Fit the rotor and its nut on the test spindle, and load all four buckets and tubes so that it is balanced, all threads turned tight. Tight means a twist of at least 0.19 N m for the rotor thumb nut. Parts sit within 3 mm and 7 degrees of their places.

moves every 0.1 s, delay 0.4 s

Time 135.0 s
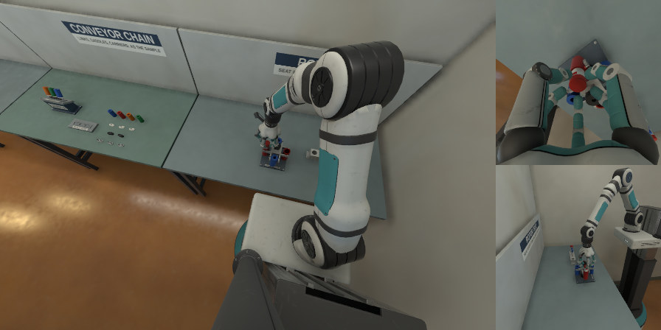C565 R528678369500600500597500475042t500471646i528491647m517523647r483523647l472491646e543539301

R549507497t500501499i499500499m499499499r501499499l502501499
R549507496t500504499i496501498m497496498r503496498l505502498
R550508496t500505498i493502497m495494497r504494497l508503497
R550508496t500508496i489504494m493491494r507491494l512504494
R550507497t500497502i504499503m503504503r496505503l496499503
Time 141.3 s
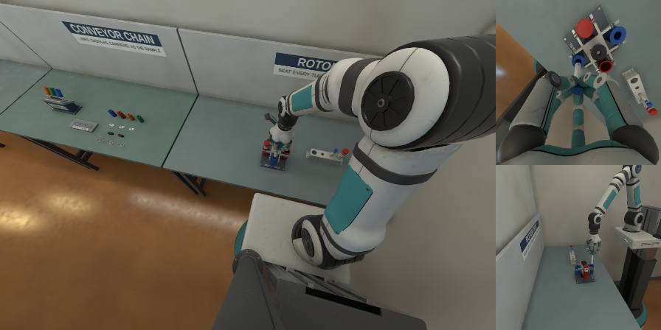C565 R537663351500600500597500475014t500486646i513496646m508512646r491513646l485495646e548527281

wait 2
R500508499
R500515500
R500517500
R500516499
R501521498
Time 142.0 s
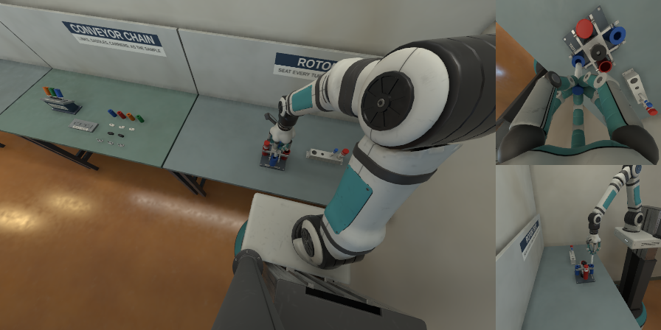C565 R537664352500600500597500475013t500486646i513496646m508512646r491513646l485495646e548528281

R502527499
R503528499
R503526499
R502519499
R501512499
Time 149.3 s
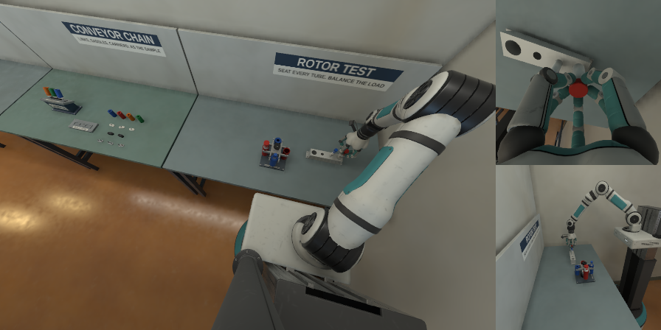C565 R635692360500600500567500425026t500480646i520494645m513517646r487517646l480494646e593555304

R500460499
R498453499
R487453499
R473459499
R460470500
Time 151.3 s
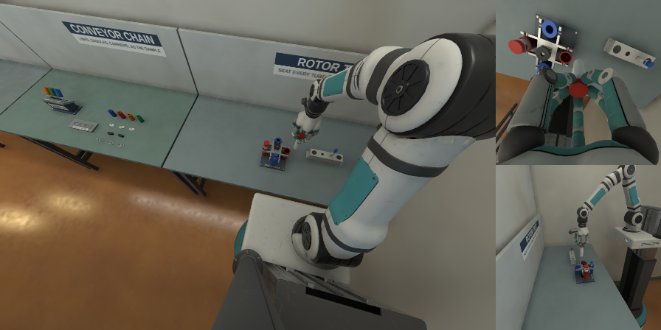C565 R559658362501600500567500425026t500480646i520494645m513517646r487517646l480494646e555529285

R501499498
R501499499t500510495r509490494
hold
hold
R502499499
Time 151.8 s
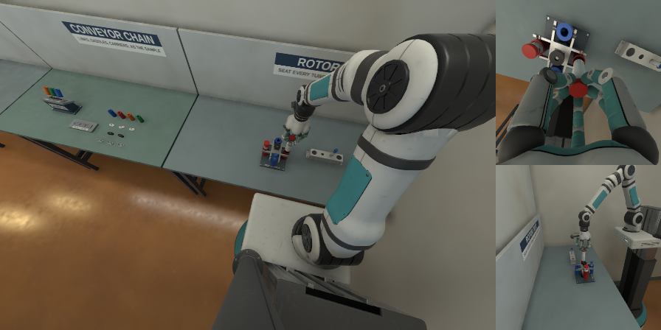C565 R555663362500600500567500425026t500480646i520494645m513517646r487517646l480494646e553530287

R503499499
hold
hold
hold
R500506499
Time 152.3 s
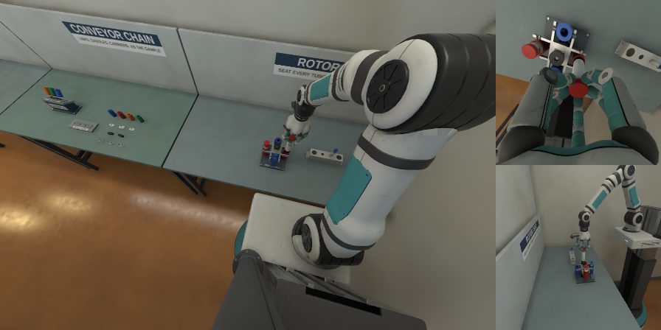C565 R555663362500600500567500425026t500480646i520494645m513517646r488517646l480494646e553530288

R499513499
R500516499
R501516499i489505495m490489493
R501521499
R501526499
R501527499
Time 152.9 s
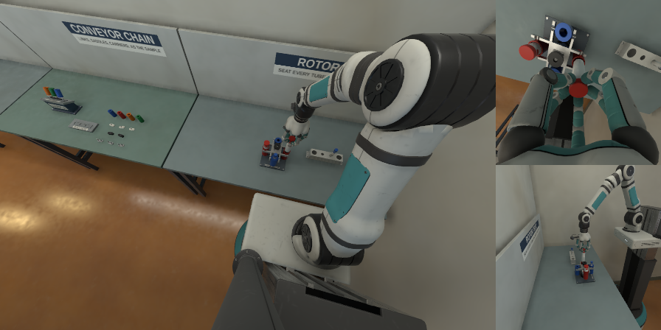C565 R555666362500600500567500425026t500480646i520494645m513517646r488517646l480494646e553531290

R501524499
R501518498
R501511498
R501505498
hold
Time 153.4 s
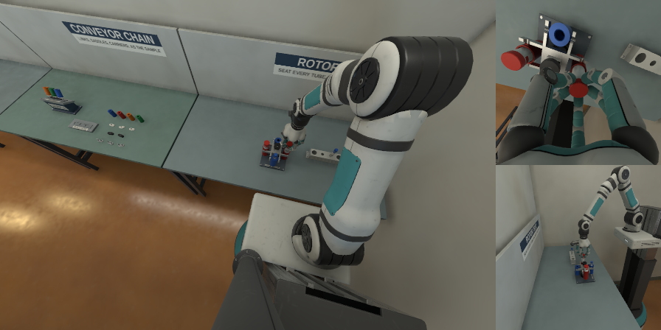C565 R555680362500600500567500425026t500480646i520494646m513517646r487517646l480494646e554538300

hold
hold
R500499499t500505498i494502497m495494496r504494497l506502497
Rt500499500i499500500m500499500r500499500l501500500
R501499499i501500500m500501500r500501500l499500500
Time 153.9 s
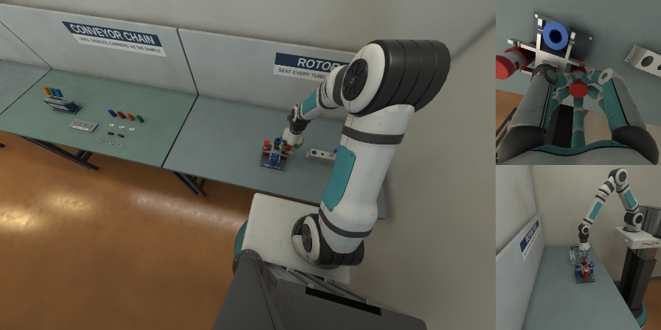C565 R555685362500600500567500425026t500480646i520494646m513517646r487517646l480494646e554539303

Rm500501500r500501500
Rt500500499i501500500m500501500r500501500l499500500
Rt500499500i501500500m501501500r499501500
Rt500494500i505498500m503504500r497504500l495498500
Rt500493501i506498500m504505500r496506500l494497500
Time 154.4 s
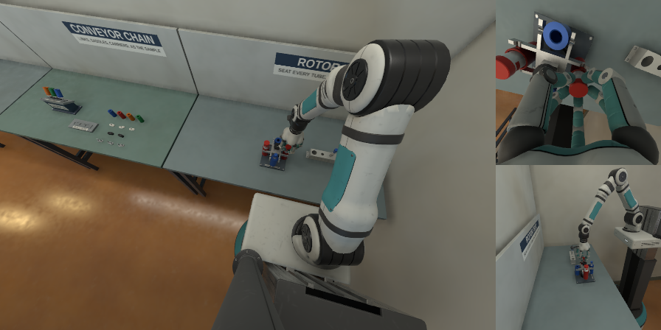C565 R555684362500600500567500425029t500478646i521494646m514519647r486519646l479493646e554539302

Ri505498500r497504500
Rt500497500i503498500
hold
Rt500499500l499500500
R501493499
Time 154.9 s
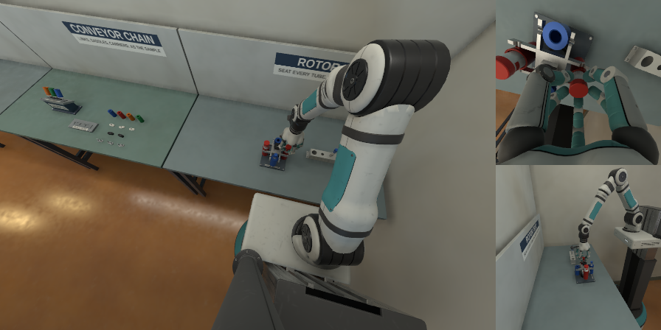C565 R555685362500600500567500425040t500472646i526492646m516523647r483523646l474492646e554539302

R501481499
R509475498t500503500i498501500m498497500r502497500l502501500
R527479498t500505500i496501500m497496500r503496500l504501500
R543489499m497496500
R550501499t500504500i496501500m497496500r502497500l504501500
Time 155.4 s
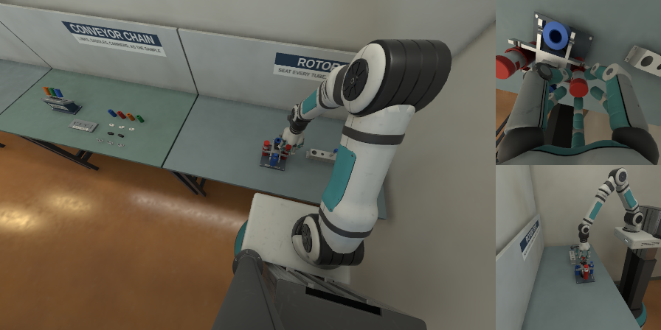C565 R555682362500600500567500425044t500470646i528491646m518524647r483524647l472491646e554537300

R552509498t500502499i497501499m497496498r502497498l503501499
R552510498t500501500i500501500m499499500r500499500l500500501
R552509498i500501500m499499500r501499500l501500500
R552510498t500504499i494502498m496495498r504495498l506502498
R552510498t500500501i500500501m501500500r500500501l501501500
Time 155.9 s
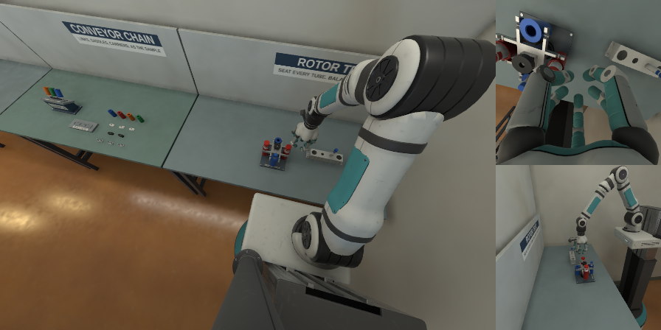C565 R574677362500600500567500425033t500476646i524492646m514520647r486520647l476492646e563537298

R552510499i500500501m501501501r499501501
R550509499m502503501
R546509499t500499500
R538507498
R526504498
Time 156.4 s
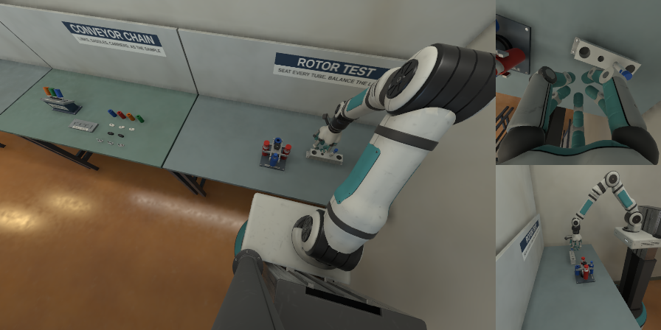C565 R603683361499600500567500425027t500478646i521493646m512517646r488517646l479493646e577543301

R515502499
hold
hold
hold
hold
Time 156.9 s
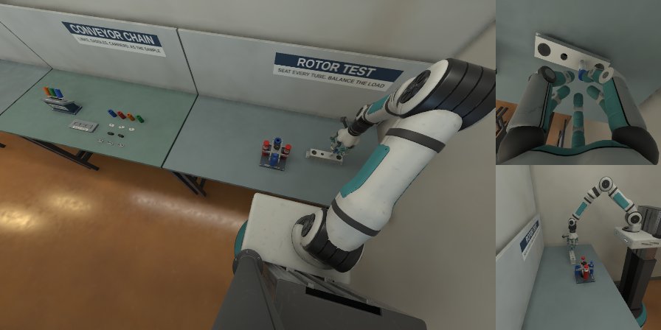C565 R622687361499600500567500425031t500476647i522493647m514519646r486519647l478493646e586548303

hold
R499499499
hold
hold
hold
R499507503
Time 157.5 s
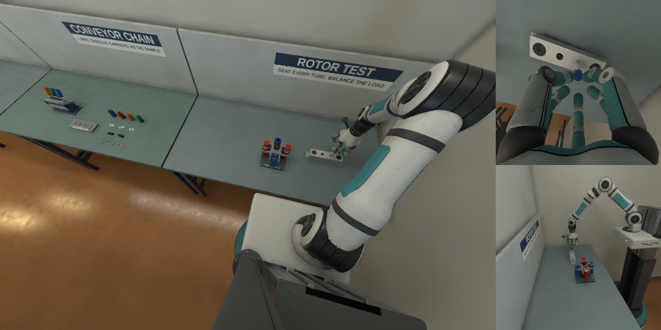C565 R624687361500600500567500425031t500476647i522493647m514519646r486519647l478493646e587549303

R499514506t500502500i498500500m499499500r501498500l501500500
R499516504t500505500i495501500m497496500r503496500l505501500
R500513501t500505500
R500507499t500506500i495502500m497496500r503495500l505501500
Rt500505500i495502500m497496500r503495500l505502500
Rt500505500i495502500m497496500r503496500l505502500
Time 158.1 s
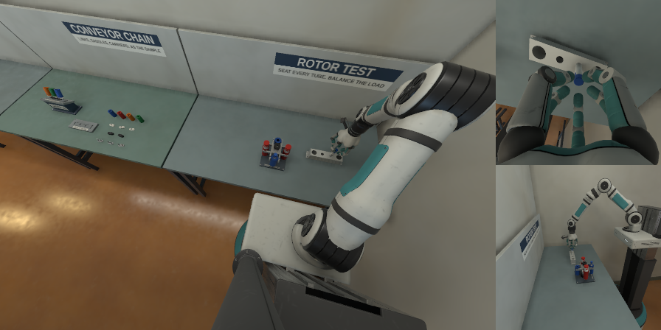C565 R623691363500600500567500425030t500477647i522493647m513519646r486518647l478493647e588552306

Rt500503499i495502498m498496498r503496498l504502498
Rt500506496i491503494m495492495r506492494l508503495
Rt500509495i487504492m493490493r508489492l511504493
R500497499t500507496i490503494m494492495r507491494l509503495
R500488499t500509495i487504492m492490493r508489492l511503493
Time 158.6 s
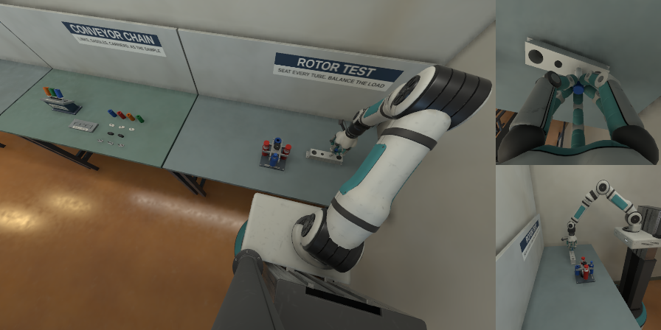C565 R623694363500600500567500425016t500485647i515495647m510513647r490513648l485495647e588554307

R500478499m492489492r509489492l512504493
R500471499i487505492
R498468499
R488466501
R474467504
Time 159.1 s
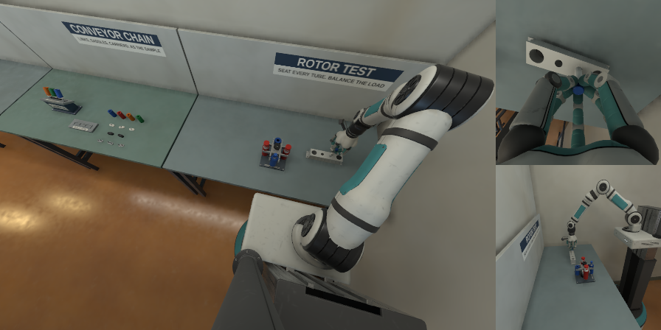C565 R623691363500600500567500425013t500486646i514495646m509512646r491512646l486495645e587551305

R460475507
R451483509
R448488510
R448489510
R448488510
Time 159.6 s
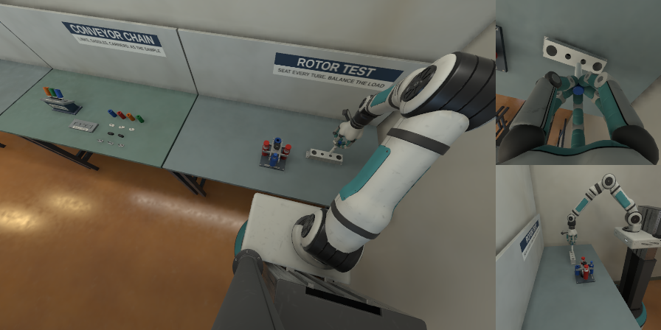C565 R615674365500600501567500425013t500486646i514495646m509512646r491512646l486496645e578541298

R448488509
R448488509
R448488509
R448488509
R449489510
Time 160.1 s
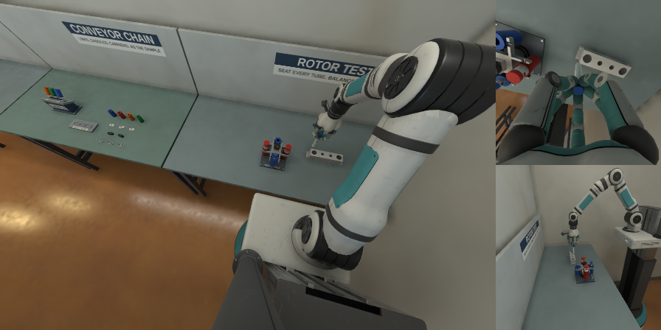C565 R589668370501600500567500425013t500486646i514495646m509512646r491512646l486496645e567537297

R450490509
R453493508
R466502506
R482510503
R494508501501501501500
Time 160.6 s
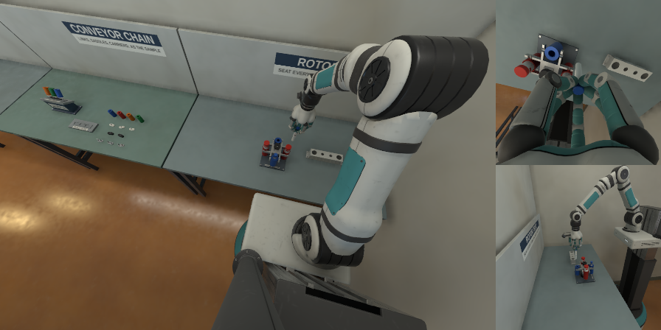C565 R557661377501600500567500425013t500486646i514495646m509512646r491512646l486496645e553535297

R499502499
hold
hold
hold
Rt500509494m491490492l511503493
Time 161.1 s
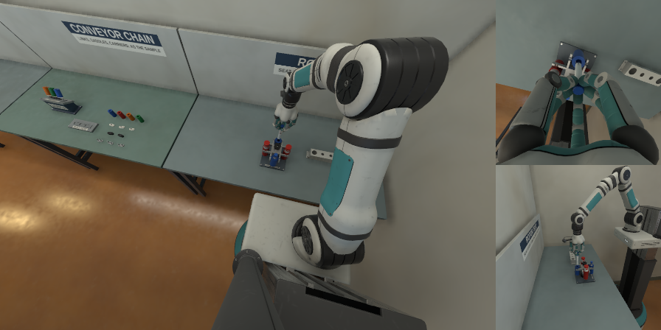C565 R544664379500600500566500425013t500486646i514495646m509512646r491512646l486496645e549537299

R502499499
R502499498
hold
hold
R501499499
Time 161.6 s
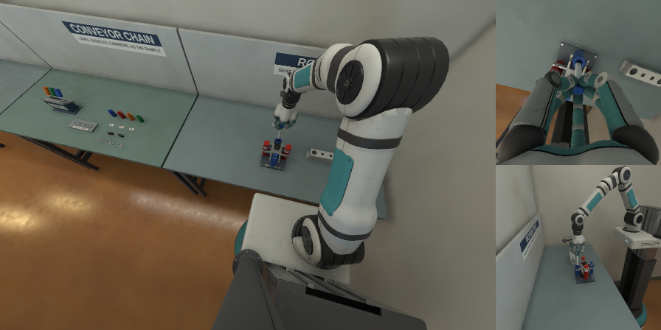C565 R544663380500600501566500425013t500486645i514496646m509512645r491511646l486495645e550537299

hold
R502503499
R503511499
R502516499t500509495r510489491l511504494
R501516499
R501518499
R501524499
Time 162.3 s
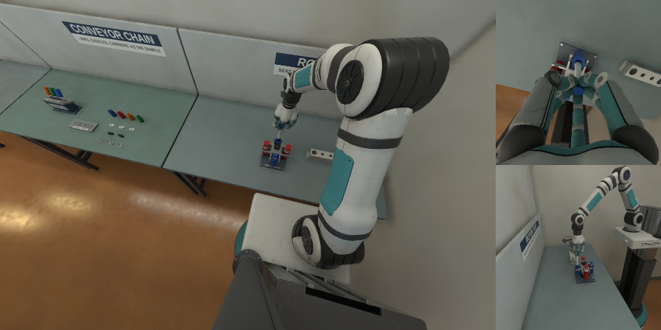C565 R545665380500600501566501425013t500486645i514496646m508512645r491511646l486495645e550538301

R500528499
R500528499
R500523499
R500515499
R501508499
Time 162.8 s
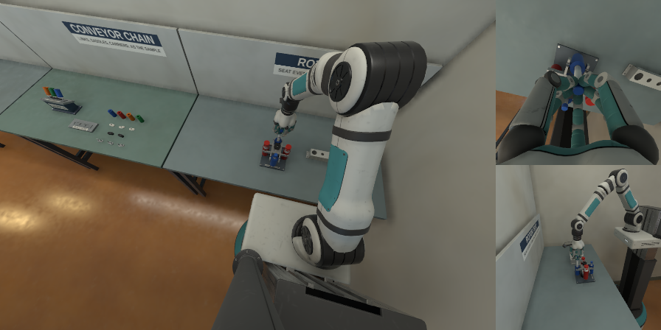C565 R545675380500600500566500425013t500486645i514496646m508512645r491511646l486495645e549542306

hold
hold
hold
Rt500507497i490503495m494492495r508492494l508503496
R500498499t500502499i497501498m498497498r503497498l503501499
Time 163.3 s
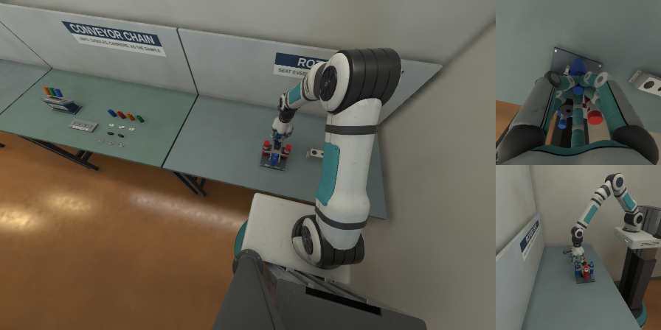C565 R545687380500600501566500425013t500486645i514496646m508512645r491511646l486495645e549547312

Rt500499500i501500500m500501500r500501500l499500500
hold
Rm500501500r500501500
Rt500499499i501500499r500500499l499500499
Rt500497499i503499499m502502499r498502499l497499499
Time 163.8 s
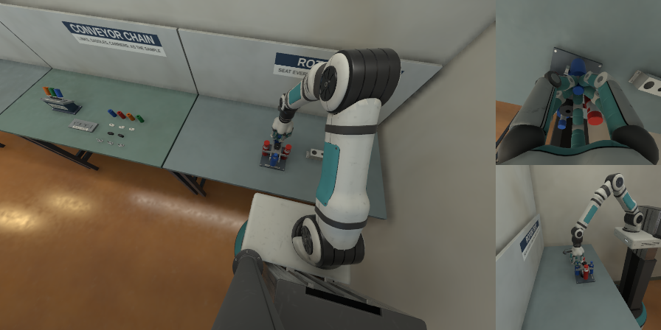C565 R545686380500600501566500425014t500485646i514495646m509513646r491512646l486495646e549547311

Rt500494500i507498500m504505500r496505500l494498500
Rt500494501i506498501r496506500l494498501
Rr498504501
Rt500498501l498499501
hold
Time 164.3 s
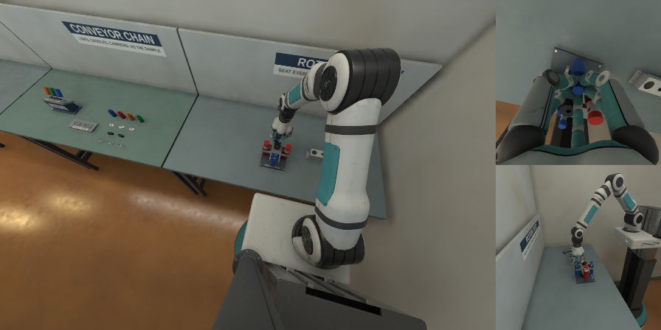C565 R545686380500600501566500425018t500483645i516495645m510514646r489513646l484495645e549547311

hold
hold
R501488499t500496500i504499500m502503500r498503500l496499500
R501475497t500493500i507498500m504506500r496506500l493498500
R500464490t500490500i510497500m506508500r494509500l490497500
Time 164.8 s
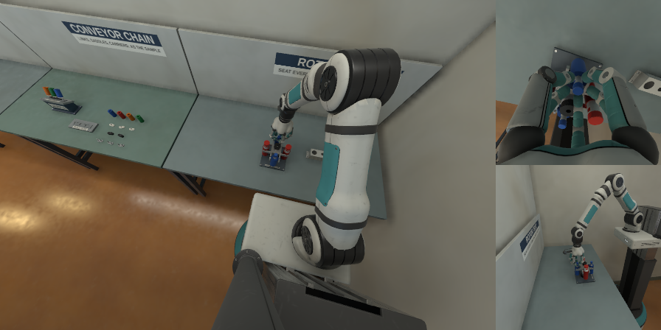C565 R545686380500600501566501425030t500477646i522493646m514519646r486519646l478493646e549547311

R498459482t500489500i511496500m507509500r493510500l489496500
R497460473t500489500i512496500m507510500r493510500l488496500
R496464467t500490500i510497500m506509500r494508500l490497500
R496469467
R497473470r498503500
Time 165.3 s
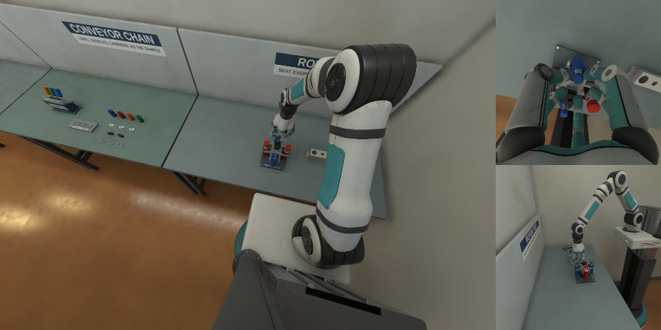C565 R545677378500600501566501425042t500470647i528491646m517524646r483523646l473491646e549542305

R498480479
R499487487
R500494493
hold
hold
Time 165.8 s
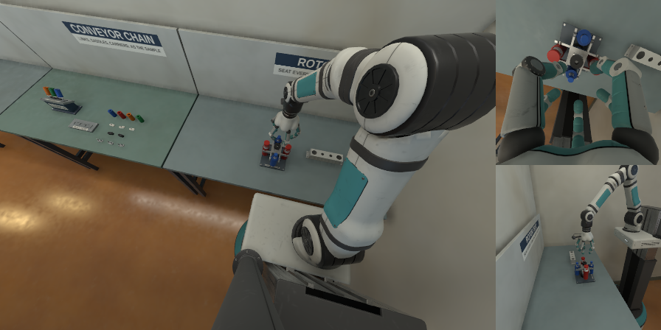C565 R542657362500600501566501425069t500457647i540487646m525535646r475534646l460487646e550528283

hold
hold
hold
hold
hold
